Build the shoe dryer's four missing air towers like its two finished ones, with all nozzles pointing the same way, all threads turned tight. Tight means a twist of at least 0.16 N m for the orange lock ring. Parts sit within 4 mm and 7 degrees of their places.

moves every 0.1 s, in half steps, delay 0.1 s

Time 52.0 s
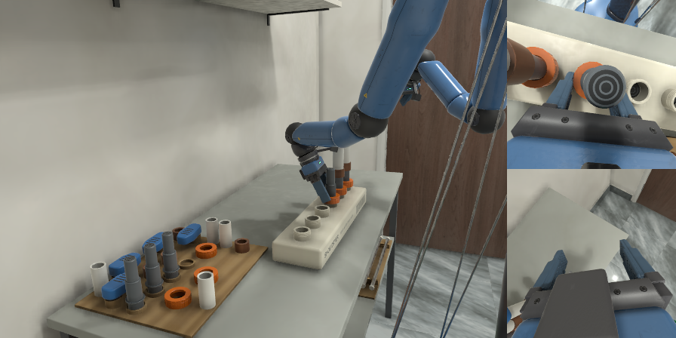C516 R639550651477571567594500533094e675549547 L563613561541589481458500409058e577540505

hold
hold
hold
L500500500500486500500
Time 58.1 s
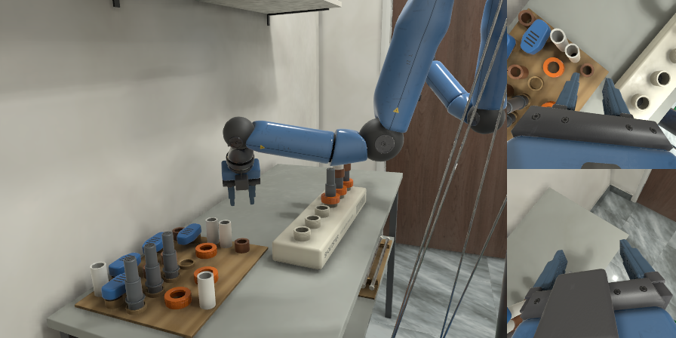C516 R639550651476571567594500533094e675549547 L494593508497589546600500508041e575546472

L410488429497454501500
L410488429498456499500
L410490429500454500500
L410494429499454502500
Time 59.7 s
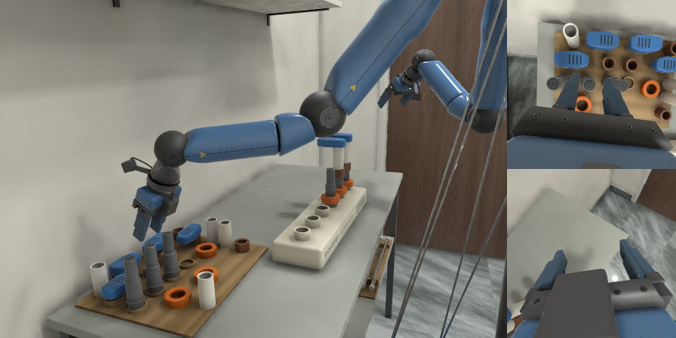C516 R639550651476571567594500533094e675549547 L440595465461589523551500586041e542530462

L501540498501500498500
L500546500
L500542500
L500534500
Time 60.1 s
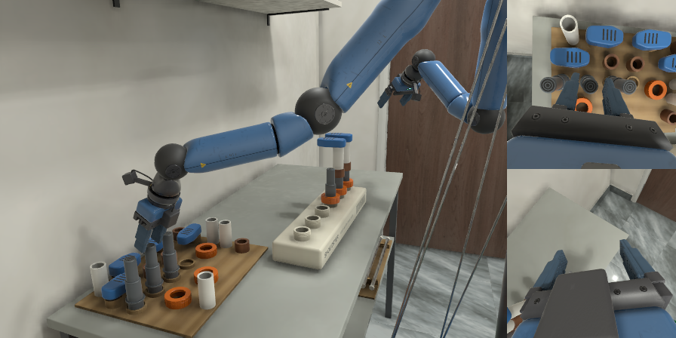C516 R639550651476571567594500533094e675549547 L440603465461589524551500586041e539527462

L501518498
L501506498
L500500500
hold
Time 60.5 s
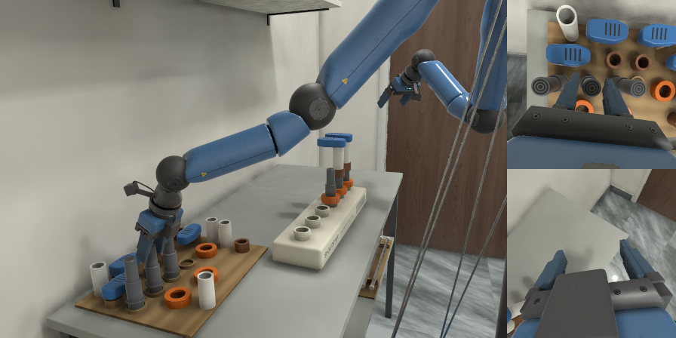C516 R639550651476571567594500533094e675549547 L440608465461589523551500586041e536525461

hold
L500500500500500500475
hold
hold
hold
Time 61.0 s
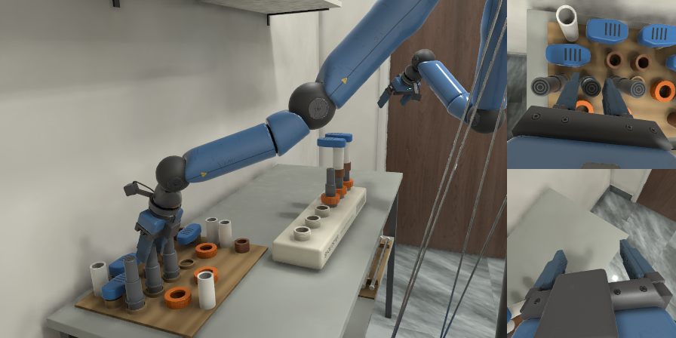C516 R639550651477571567594500533094e675549547 L440608465461589523551500586033e536525461

hold
hold
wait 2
L500480500
L503456499
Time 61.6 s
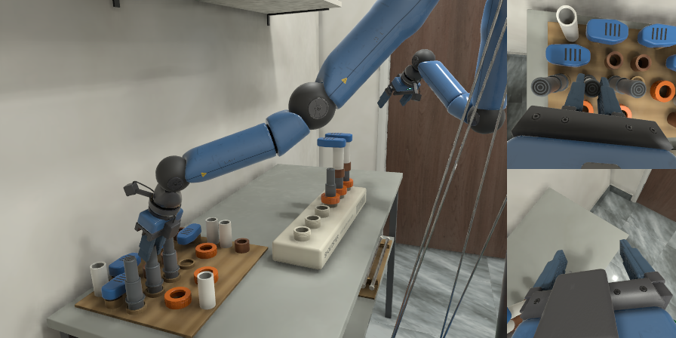C516 R639550651477571567594500533094e675549547 L440608465461589523551500586025e536525461

L507432499500502500500
L513414500500504500500
L525402504500508500500
L538400508500512500500
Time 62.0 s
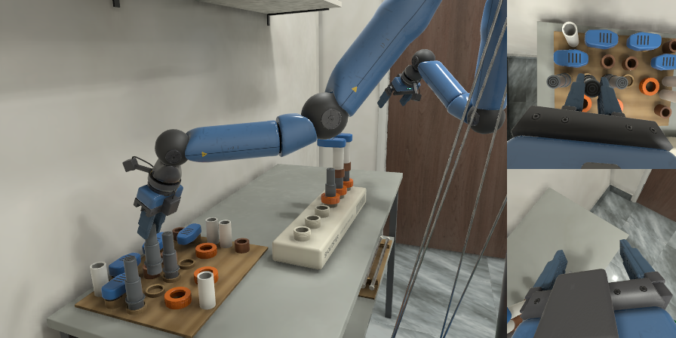C516 R639550651477571567594500533094e675549547 L441594465461589524553500585025e543530462

L556410519500516500500
L570426530501518498500
L582448545501520498500
L590468558501520498500
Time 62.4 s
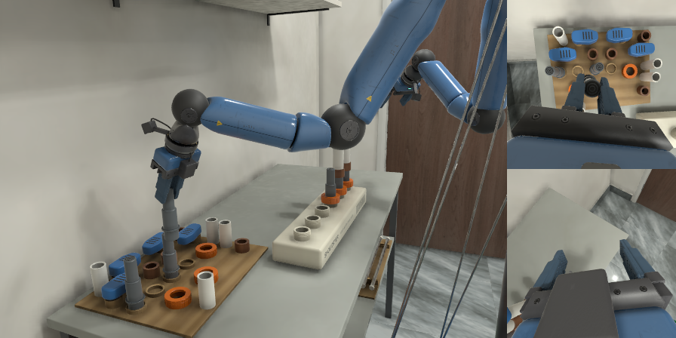C516 R639550651477571567594500533094e675549547 L453575469464589527561501579025e552537463

L592486566501518498500
L591496570503518499500
L590500571502518501500
L591502574500518500500
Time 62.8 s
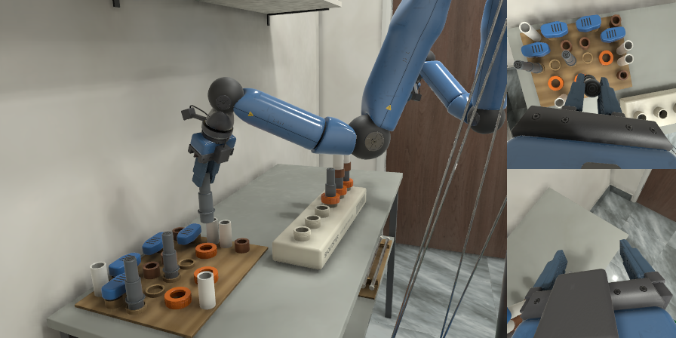C516 R639550651477571567594500533094e675549547 L475570484469589533573500569025e567544468

L589504573501518498500
L589504573501518498500
L589502573501518498500
L589500573501518498500
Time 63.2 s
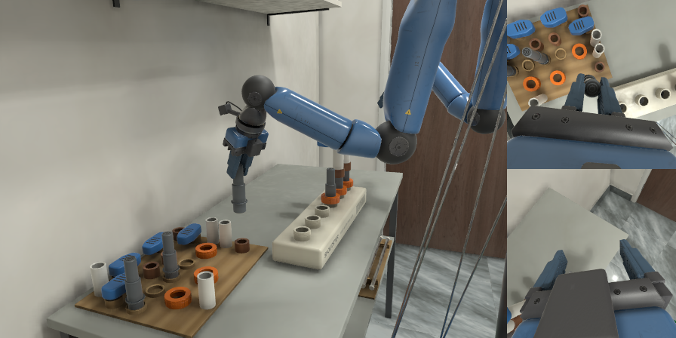C516 R639550651477571567594500533094e675549547 L492570498473589536580501560025e582548471

L590498571503518499500
L591498570502518501500
L591502570500518500500
L591508570501518498500
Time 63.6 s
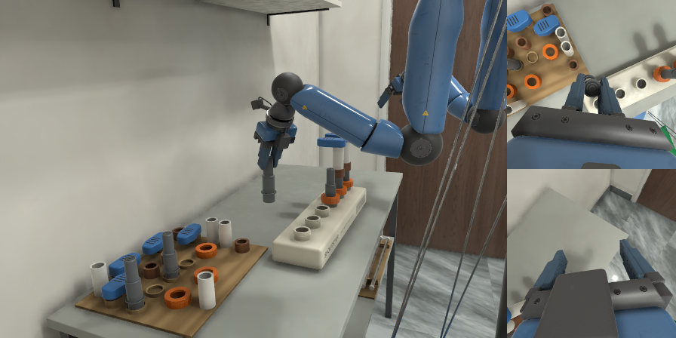C516 R639550651477571567594500533094e675549547 L512570513477589539587501549025e596549470

L590514567501516498500
L590522567501514498500
L588532566503514499500
L586538561502512501500
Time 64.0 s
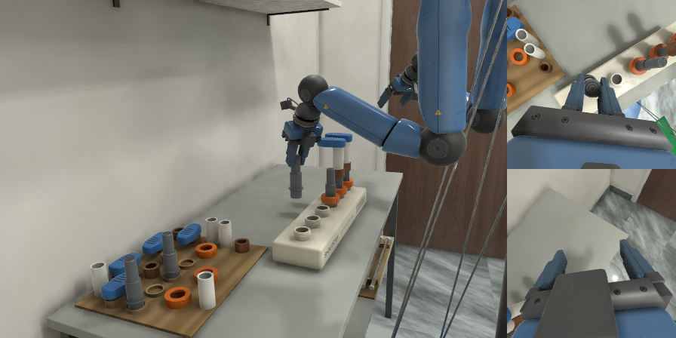C516 R639550651477571567594500533094e675549547 L535574530483589542593500537025e606549465

L578542554500510500500
L566540546501508498500
L547532535503506499500
L531524522
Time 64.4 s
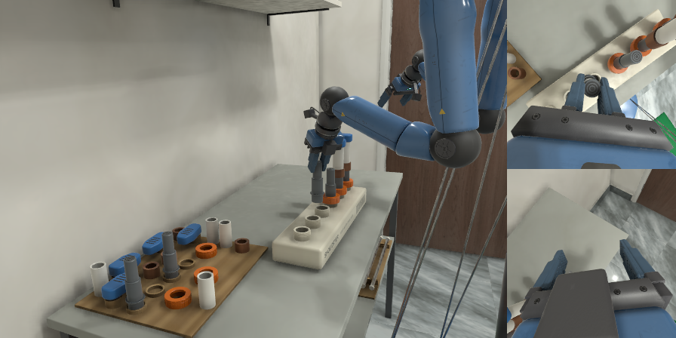C516 R639550651477571567594500533094e675549547 L551582541486589543595500531025e609548457

L516512512500502500500
hold
hold
hold
L500510500
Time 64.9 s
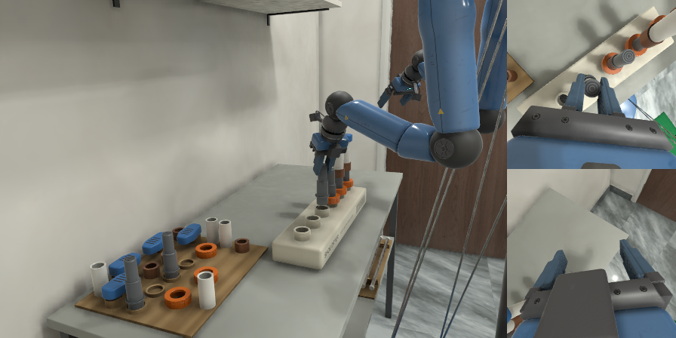C516 R639550651476571567594500533094e675549547 L554584543486589543596500530025e609548455

L499518502501500498500
L499518502
L500518500
L501524498
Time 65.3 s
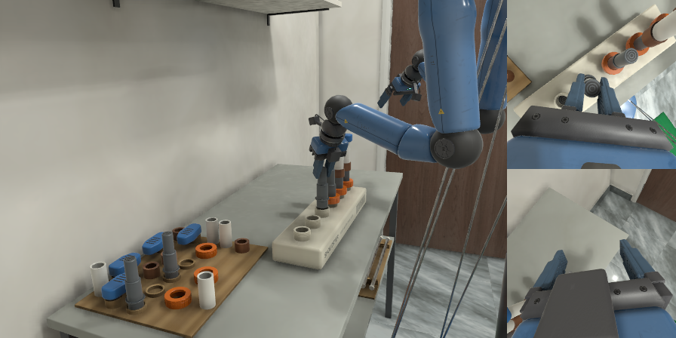C516 R639550651476571567594500533094e675549547 L553587543487589544596499530025e609548455

L500528500
L500526500
L500518500
hold
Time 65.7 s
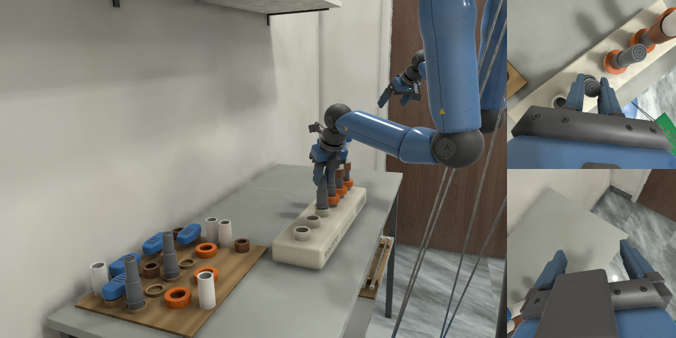C516 R639550651476571567594500533094e675549547 L553593543487589544596499530025e610547454

L501502498
hold
hold
L500504500498500499512
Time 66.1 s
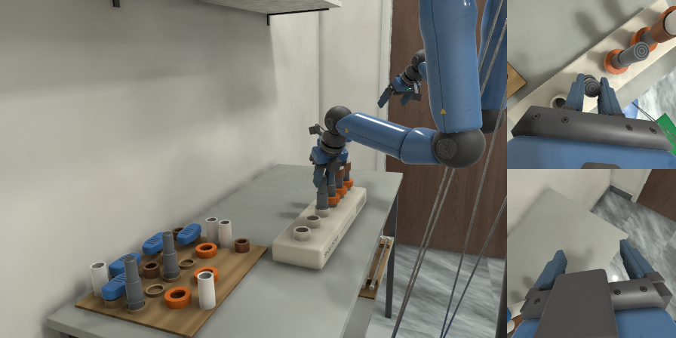C516 R639550651476571567594500533094e675549547 L553594543487589544596499530025e610547454

hold
hold
hold
L500498500
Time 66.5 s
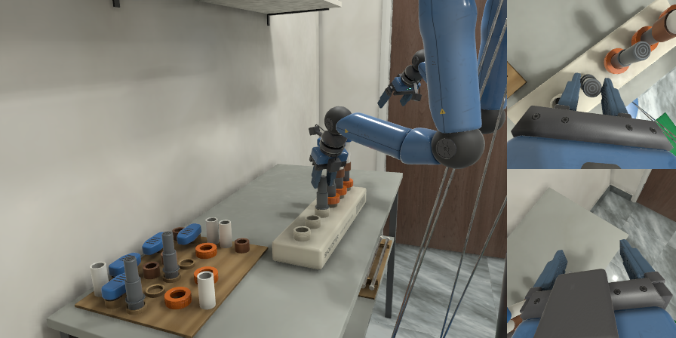C516 R639550651476571567594500533094e675549547 L553595543487589543596499530037e610547454

hold
hold
hold
L500480500
L498458499
